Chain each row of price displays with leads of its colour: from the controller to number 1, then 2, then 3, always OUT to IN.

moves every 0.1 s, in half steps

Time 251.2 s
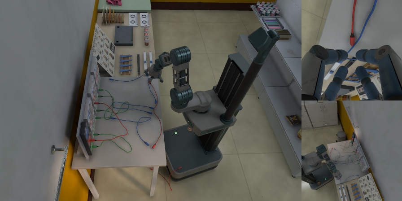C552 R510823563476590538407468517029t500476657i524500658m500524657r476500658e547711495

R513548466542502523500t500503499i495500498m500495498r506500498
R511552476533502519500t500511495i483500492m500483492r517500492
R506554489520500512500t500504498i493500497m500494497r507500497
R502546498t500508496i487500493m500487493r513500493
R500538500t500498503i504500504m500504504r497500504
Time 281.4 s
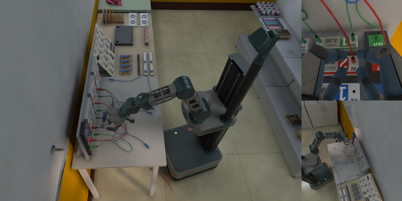C552 R444795432439579504440457433033t500475658i526500657m500526658r473500658e548717442

R620510495498546479500m500499500r502500499e569490465
R624514494496550479500
R626514494494552478500
R626514496492552478500
R626516496492552480500
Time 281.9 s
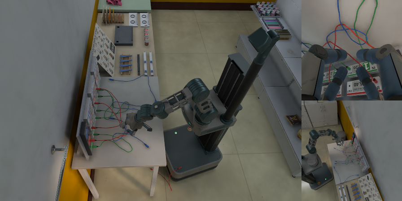C552 R477799432460589521411467469032t500475658i526500657m500526658r475500657e564714436

R626516494490550481500
R626514496488550481500
R619514499487548483500
R605512498489542485500
R582510497490532490500
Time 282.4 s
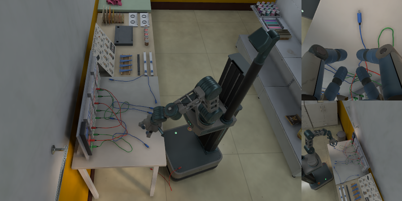C552 R507802431481595523403478510032t500475658i526500657m500526658r475500657e578711437

R555508499493524492500
R531504500497514495500
hold
hold
R500500500
hold
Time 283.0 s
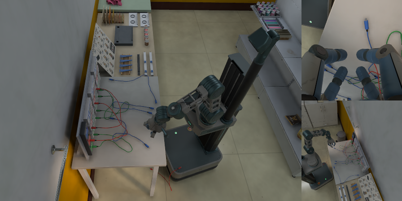C552 R513803431485596523404481518032t500475658i526500657m500526658r475500657e582710438

E501500
E510500
E528500
E552501
E578501
E602502
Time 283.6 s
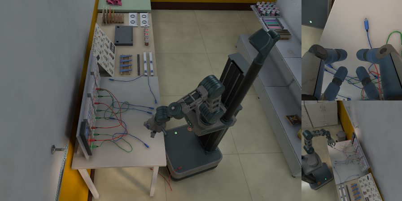C552 R513803431485596523404481518032t500475658i526500657m500526658r475500657e582710438

E624502
E643502
E658502
E669502
E676502
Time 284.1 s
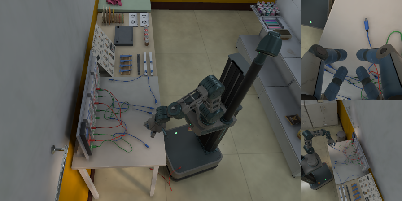C552 R513803431485596523404481518032t500475658i526500657m500526658r475500657e582710438

E678503
E676503
E669503
E658502
E642502
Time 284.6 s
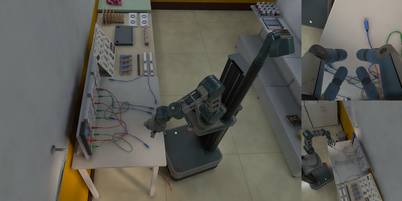C552 R513803431485596523404481518032t500475658i526500657m500526658r475500657e582710438

E623502
E601501
E576501
E549501
hold
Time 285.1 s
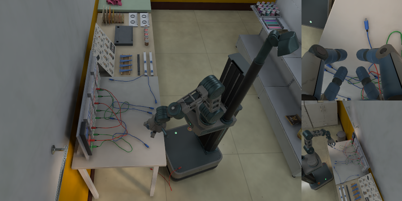C552 R513803431485596523404481518032t500475658i526500657m500526658r475500657e582710438

hold
hold
hold
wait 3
E496499
E482499
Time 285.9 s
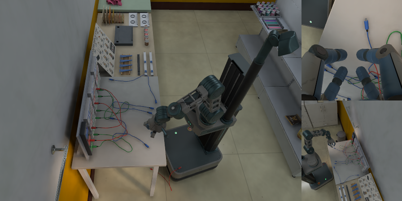C552 R513803431485596523404481518032t500475658i526500657m500526658r475500657e582710438

E461499
E435499
E410499
E387499
E366498
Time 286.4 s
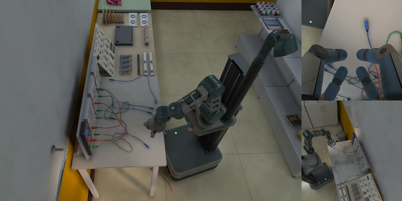C552 R513803431485596523404481518032t500475658i526500657m500526658r475500657e582710438

E349498
E336498
E327498
E322497
E322497
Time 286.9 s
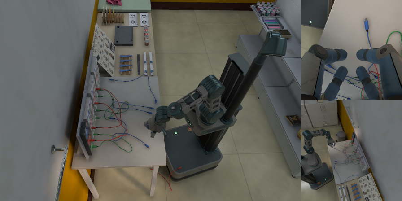C552 R513803431485596523404481518032t500475658i526500657m500526658r475500657e582710438

E327497
E336498
E350498
E367498
E388498
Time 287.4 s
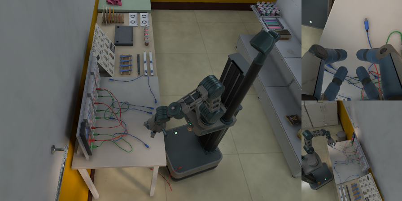C552 R513803431485596523404481518032t500475658i526500657m500526658r475500657e582710438

E411499
E437499
E464500
hold
hold
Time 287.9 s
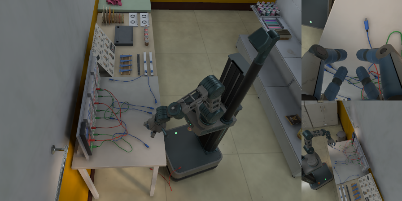C552 R513803431485596523404481518032t500475658i526500657m500526658r475500657e582710438

hold
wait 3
B499500500
B493500500
B482500500
B469500500
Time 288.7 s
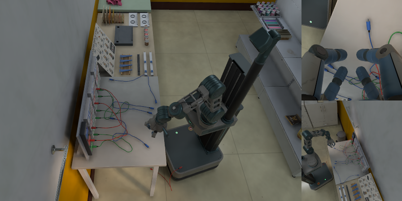C552 R516803432486596523403481518032t500475658i526500657m500526658r475500657e586710439

B457500500
B448500500
B442500500
B438500500
B438500500
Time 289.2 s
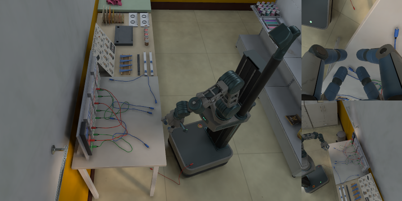C552 R543803441485596523403481518032t500475658i526500657m500526658r475500657e613710448

B440500500
B445500500
B452500500
B463500500
B475500500
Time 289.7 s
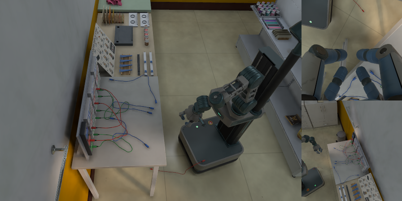C552 R568803450485596523404481518032t500475658i526500657m500526658r475500657e639710458

B488500500
hold
hold
hold
hold
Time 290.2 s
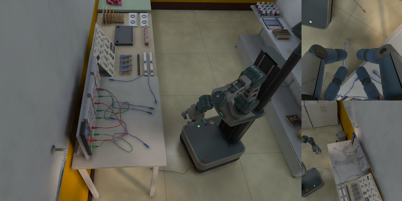C552 R572803451485596523403481518032t500475658i526500657m500526658r475500657e642710459

hold
hold
R500504500
R500510500e500510500
R500518500e502520500
R500524500e502528500
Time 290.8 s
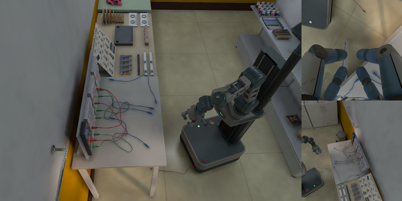C552 R572805451485596523403481518032t500475658i526500657m500526658r475500657e642712459

R500530500e500532500
R500538502e500538500
R500544500e500542500
R500548500e498544500
R500552500e496544499
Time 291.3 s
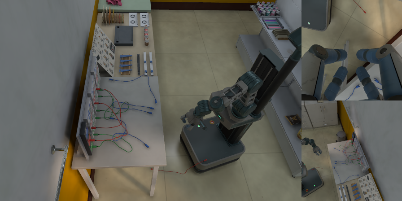C552 R572816451485596523403481518032t500475658i526500657m500526658r475500657e642722459

R500550500e498544500
R500546502e500544500
R500542502e500544500
R500542500e500542500
R500542500e500542500
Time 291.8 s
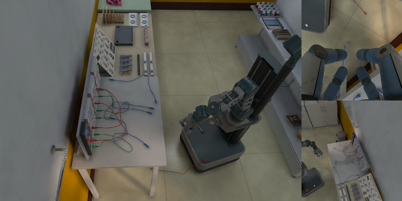C552 R572828451485596523403481518032t500475658i526500657m500526658r475500657e641733458

R500540500e502542500
R500542500e502542500
R500540500e500542500
R500544500e500542500
R500542500e500542500
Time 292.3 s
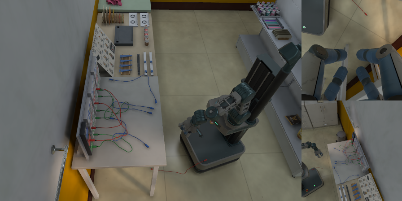C552 R572839451485596523403481518032t500475658i526500657m500526658r475500657e641744458

R500542500e500542500
R500540500e502542500
R500544500e500542500
R500542500e500542500
R500542500e500542500
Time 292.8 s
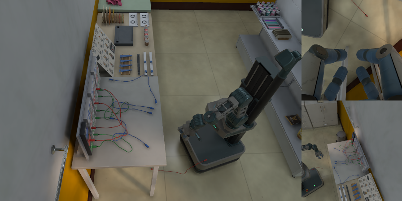C552 R572849451485596523403481518032t500475658i526500657m500526658r475500657e641756458

R500540500e502542500
R500540500e502542500
R500540502e502542500
R500540502e500542500
R500544500e500542500
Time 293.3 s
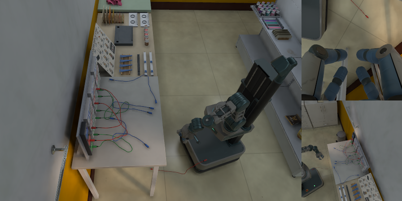C552 R572861451485596523403481518032t500475658i526500657m500526658r475500657e641767458

R500544500e500542500
R500542500e500542500
R500542500e500542500
R500540500e500542500
R500542500e500542500
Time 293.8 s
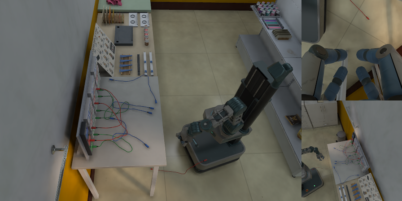C552 R572871451485596523403481518032t500475658i526500657m500526658r475500657e641778458

R500540500e502542500
R500544500e500542500
R500540500e500542502
R500544500e500544500
R500542500e500544500
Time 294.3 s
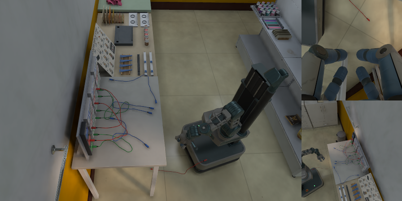C552 R572882451485596523403481518032t500475658i526500657m500526658r475500657e641789458

R500544500e500544500
R500544502e500544500
R500544500e500544500
R500544500e500542500
R500542500e500542500
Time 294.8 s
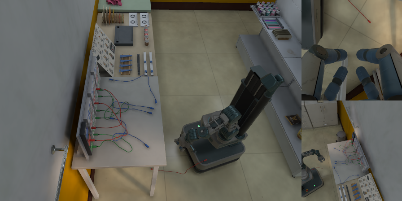C552 R572895451485596523403481518032t500475658i526500657m500526658r475500657e641800458

R500538500e502542500
R500530500e505542503
R500524500e503534503
R500518500e502522500
R500510500e500510500
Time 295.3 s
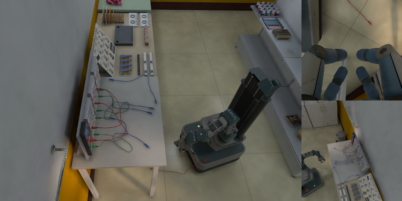C552 R572903451485596523403481518032t500475658i526500657m500526658r475500657e642810459

hold
R500502500
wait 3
R500502500
R500510500e500508500
R500522500e500522500
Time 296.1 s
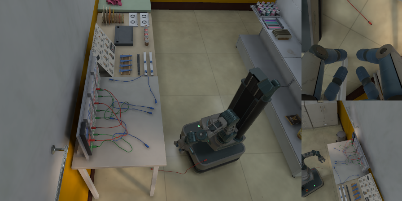C552 R572904451485596523403481518032t500475658i526500657m500526658r475500657e642810459

R500534500e500536500
R500544500e500544500
R500554500e498546498
R500554502e497544497
R500546500e498542500
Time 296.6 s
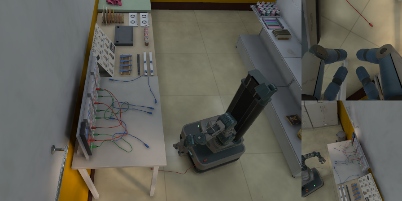C552 R572916451485596523403481518032t500475658i526500657m500526658r475500657e641821458

R500542500e500542500
R500542500e500542500
R500540500e500542500
R500540500e500542500
R500540500e500542500
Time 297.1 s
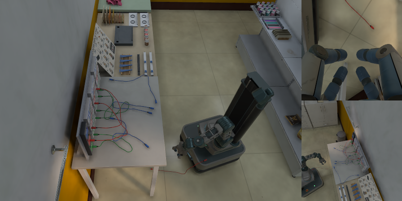C552 R572926451485596523403481518032t500475658i526500657m500526658r475500657e641832458

R500542500e500542500
R500542500e500542500
R500542500e500542500
R500542500e500542500
R500542500e500542500
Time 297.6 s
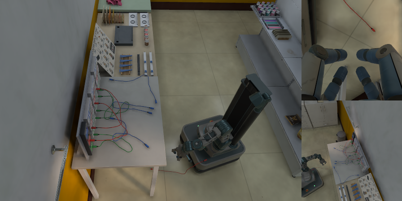C552 R572938451485596523403481518032t500475658i526500657m500526658r475500657e641843458

R500536500e504542501
R500524500e505536503
R500510500
hold
hold
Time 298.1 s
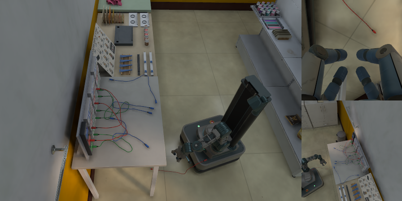C552 R572943451485596523403481518032t500475658i526500657m500526658r475500657e642850459

hold
hold
R496510501500496500500
R487524501500492500500
R476542505502488500500
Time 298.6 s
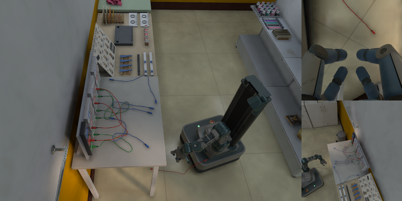C552 R570946451484596522403481514032t500475658i526500657m500526658r475500657e640850458

R466560507502482502500
R458576505502476502500
R451588508503472505500
R447596509503470505500
R445596509501468504500
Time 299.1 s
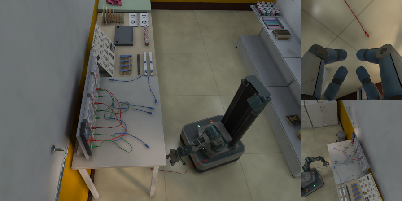C552 R560965453478595521402479494032t500475658i526500657m500526658r475500657e625856455

R445594507501468504500
R445592507501468504500e424550492
R445592509501468504500
R445590509501468506500
R445588509501468506500
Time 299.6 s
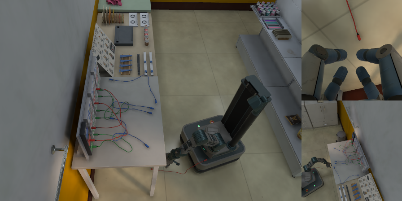C552 R545989455470594515409476467032t500475658i526500657m500526658r475500657e604869453

R445586509501468506500
R443584508501468506500
R445582509501468506500
R451572508501472506500
R460560506499476504500
